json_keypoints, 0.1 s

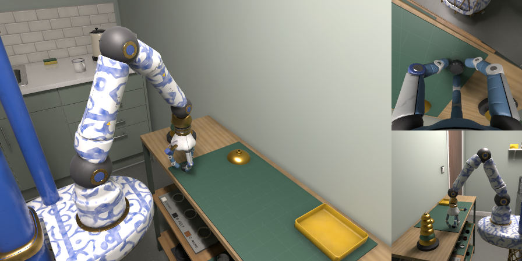R 405 69 33, 0 0 -100, 14 99 0, 38, tips 0 -27 147, 24 13 147, -24 14 147. Base. Camera -52 -680 706, 49 71 -51, 81 -58 -3
{"arm": {"points": [405.3, 69.2, 153.2, 400.6, 40.5, 33.2, 408.9, 98.0, 33.2], "thumb": [0.0, -26.6, 146.7], "index": [23.6, 13.3, 147.0], "middle": [-23.9, 13.7, 147.1]}, "base": [0.0, 0.0, 0.000]}

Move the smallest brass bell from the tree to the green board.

{"arm": {"points": [408.2, 72.9, 208.3, 403.8, 44.2, 88.3, 411.9, 101.8, 88.3], "thumb": [0.0, -26.5, 146.7], "index": [23.4, 14.1, 146.9], "middle": [-24.4, 13.8, 147.1]}, "base": [0.1, 0.1, 0.000]}
